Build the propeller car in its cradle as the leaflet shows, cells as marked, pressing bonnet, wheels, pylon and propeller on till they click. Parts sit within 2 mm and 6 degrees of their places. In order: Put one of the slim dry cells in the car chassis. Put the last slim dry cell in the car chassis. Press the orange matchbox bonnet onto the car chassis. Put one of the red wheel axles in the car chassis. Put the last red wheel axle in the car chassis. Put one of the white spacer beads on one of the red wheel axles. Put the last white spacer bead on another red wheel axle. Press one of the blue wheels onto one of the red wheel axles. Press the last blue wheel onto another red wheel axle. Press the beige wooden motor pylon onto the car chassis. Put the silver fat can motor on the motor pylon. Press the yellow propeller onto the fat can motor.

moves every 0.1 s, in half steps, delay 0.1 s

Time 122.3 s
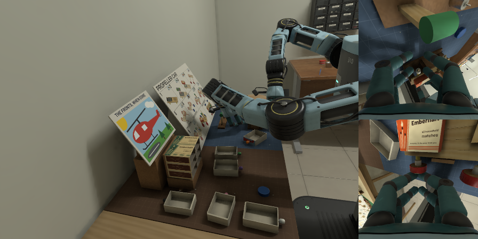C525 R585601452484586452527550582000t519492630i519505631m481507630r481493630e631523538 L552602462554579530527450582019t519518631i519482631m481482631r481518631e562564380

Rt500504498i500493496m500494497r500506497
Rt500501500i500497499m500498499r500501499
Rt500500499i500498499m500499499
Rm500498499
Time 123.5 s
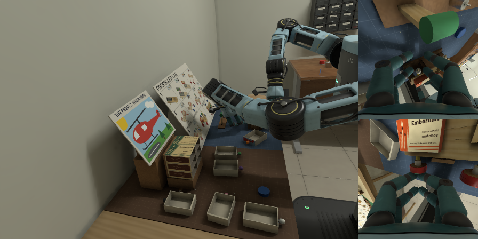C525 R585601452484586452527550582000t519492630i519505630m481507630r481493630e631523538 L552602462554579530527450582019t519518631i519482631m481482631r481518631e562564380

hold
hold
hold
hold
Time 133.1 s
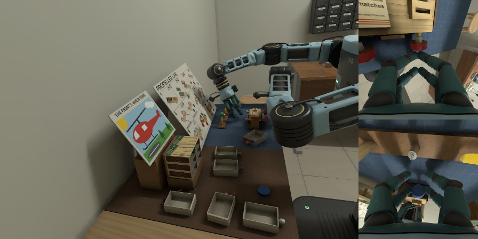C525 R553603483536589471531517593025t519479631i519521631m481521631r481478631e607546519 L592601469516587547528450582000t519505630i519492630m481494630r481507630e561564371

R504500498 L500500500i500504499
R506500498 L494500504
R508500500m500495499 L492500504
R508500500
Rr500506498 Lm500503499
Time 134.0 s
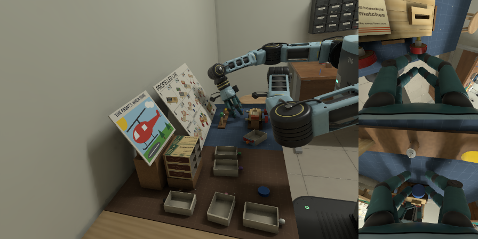C525 R554603483536589471531518593025t519479631i519521631m481522631r481479631e607546520 L591601470516587547528450582000t519505630i519492630m481494630r481507630e561564371

hold
hold
Rm500493498
hold
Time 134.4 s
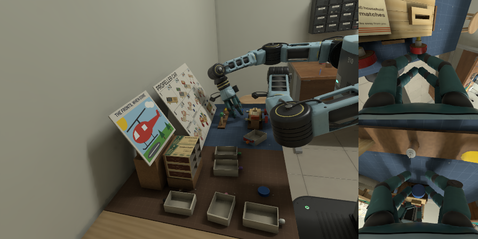C525 R554603483536589471531518593025t519479631i519521631m481522631r481479631e607546520 L590601470516587547528450582000t519505630i519492631m481494630r481507630e561564371

hold
hold
Li500503499
Rm500493498
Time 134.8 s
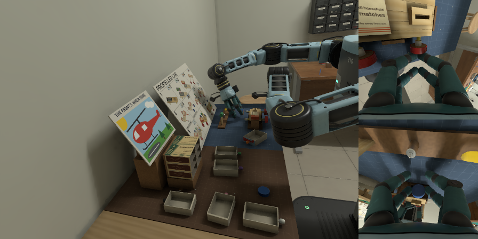C525 R554603483536589471531518593025t519479631i519521631m481521631r481479631e607546520 L590601470516587547528450582000t519505630i519492630m481494630r481507630e561564371

R502498498500498500500
hold
Rr500506498
R504498498m500493498
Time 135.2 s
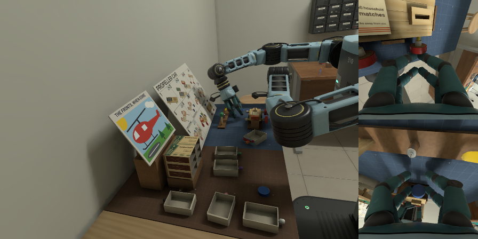C525 R554603482536589472530517594025t519479631i519521631m481521631r481479631e607546520 L591601470516587547528450582000t519505630i519492631m481494630r481507630e561564371

hold
hold
Rr500507498
hold
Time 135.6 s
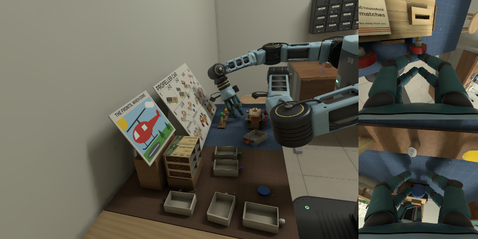C525 R554603482536589472530518594025t519479631i519521631m481521631r481479631e607546520 L591601470516587547528450582000t519505630i519492631m481494630r481507630e561564371

hold
R504500498m500492498
R508500498
R512500496
R514498496
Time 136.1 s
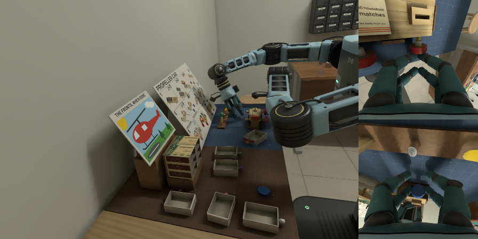C525 R554603482536589472530518594025t519479631i519521631m481521631r481479631e607546521 L590601470516587547528450582000t519505630i519492631m481494630r481507630e561564371

R516498495
R512498496
hold
hold
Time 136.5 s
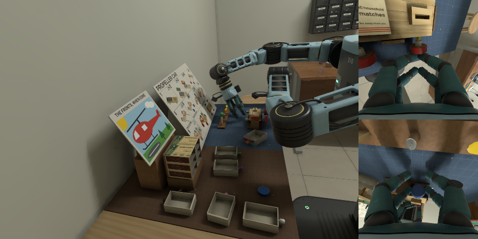C525 R556603482536589472530517594025t519479631i519521631m481521631r481479631e608546522 L591601470516587547528450582000t519505630i519492631m481494630r481507630e561564371

hold
Rr500508499
Lr500496499
hold
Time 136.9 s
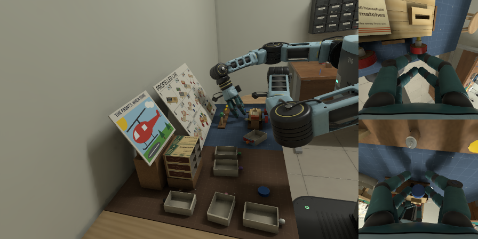C525 R556603482536589472530518594025t519479631i519521631m481521631r481479631e609546523 L590601470516587547528450582000t519505630i519492631m481494630r481507630e561564371

Rr500508498
hold
Rt500493500i500507500m500500499r500501498
Rt500492500i500508500m500503499r500498498
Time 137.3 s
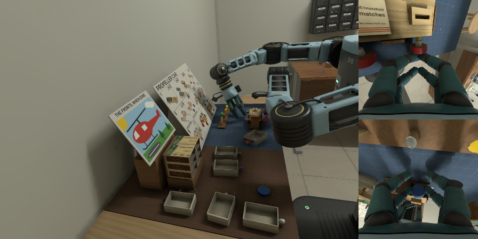C525 R556603482536589472530518594025t519479631i519521631m481521631r481479632e609546522 L591601470516587547528450582000t519505630i519492631m481493631r481507630e561564371

Rm500504499r500497498
Rm500504499r500496499
Rm500505500r500495500
Rm500504501r500495501
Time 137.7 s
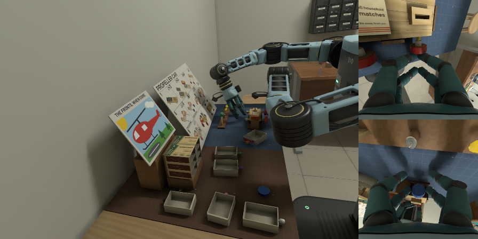C525 R556603482536589472530518594041t519471631i519528631m481525630r481476630e609546522 L591601470516587547528450582000t519505630i519492631m481493631r481507630e561564371

Rm500503501
hold
hold
R494498502
R486496506t500506500i500494500m500494500r500505500
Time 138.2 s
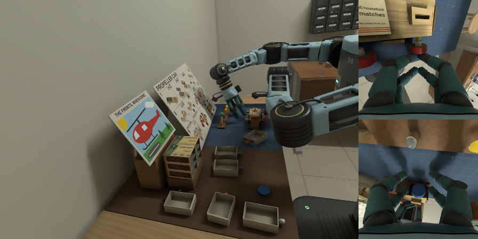C525 R556603482536589472530518594041t519471631i519529631m481529631r481471631e609546522 L591601470516587547528450582000t519505630i519492631m481493631r481507630e561564371

R480496505t500511500m500489500r500511500
R482496501t500507500m500495500
R486498492t500505500i500494500m500495500r500504500
R492496486t500501500i500498500m500499500
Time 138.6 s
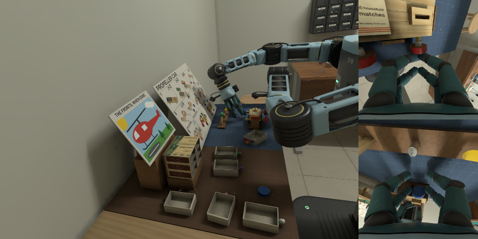C525 R553602482536589472530518594028t519480631i519523631m481521631r481479631e607546520 L590601470516587547528450582000t519505630i519492631m481493631r481507630e561564371

R495494480t500504499i500494498m500493498r500505499
R497490480t500501500i500499500m500499500r500500501
R501492484t500503499i500494499m500495499r500505499
R506494490t500499500i500501500m500501500r500499500
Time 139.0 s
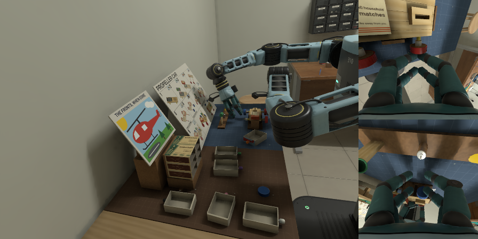C525 R552602480536589472530518594020t519483631i519519630m481517630r481482631e605546517 L591601470516587547528450582000t519505630i519492631m481493631r481507630e561564371

R510498496i500500501m500501500 L500500500
R510498498t500499501i500501501m500501501
R510498498 L496498502
R510498498 L494498502t500496498i500506497m500507497r500493497
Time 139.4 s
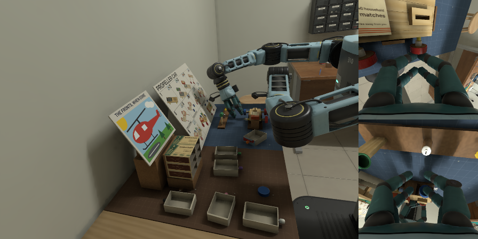C525 R553601479536589472530517594020t519482631i519518631m481518630r481482631e606546518 L590601470516587547528450582000t519505630i519492631m481493631r481507630e561564371

R512498498 L492498502t500492496i500511494m500512494r500488494
R514498498 L488500502t500489495i500515492m500517492r500484492
Rm500501501 Lt500488495i500517492m500518491r500482491
R512500496500500498500 Li500518491m500519490r500481490
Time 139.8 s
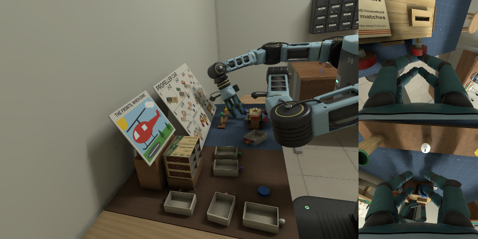C525 R553601479536589472530518594020t519482631i519518631m481518631r481482631e606546519 L590601470516587547528450582000t518504630i519492630m481495630r481506630e561564371

L490498504
Lt501489494r500481490
hold
Rm500502501 Li500519491m500520490r500480490
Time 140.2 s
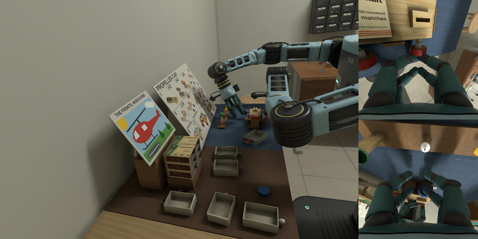C525 R553601479536589472529517594020t519482631i519518631m481517631r481482631e606546519 L590601470516587547528450582000t517503630i519492630m481495630r481505630e561564371

R510500496 L492498502t501491496i500515493m500516492r500484492
R506500496 L496500502t501493497i500513495m500513494r500487494
R502500498 L498500500t501494498i500511496m500511495r500489495
R500500498 L502500500t501495498i500509496m500510496r500490496
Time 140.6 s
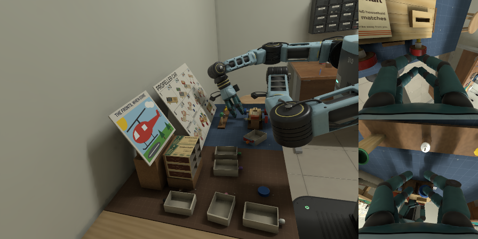C525 R553601479536589472529517594020t519482631i519518631m481517631r481482631e606546519 L590601470516587547528450582000t517503630i519492631m481495631r481506631e561564371

R498502502t500490500i500509500m500513501r500491501 L504498498t501495498i500508496m500509496r500491496
R494506504m500515501 Lt501496498i500507497m500508497r500492497
R496508508m500515500r500493500
R500508512m500504500 L502500500t500497499i500505498m500506497r500494497
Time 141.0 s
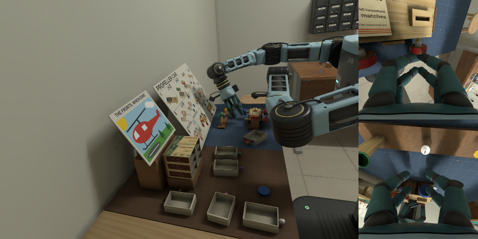C525 R553601479536589472530517594033t519475631i519524632m481526632r481476631e606546518 L590601470516587547528450582000t518504631i519492631m481494631r481506631e561564371

R506506514m500498499 Lm500506497r500493497
R511504516r500499500
R512502512m500497500
R516500505m500498500
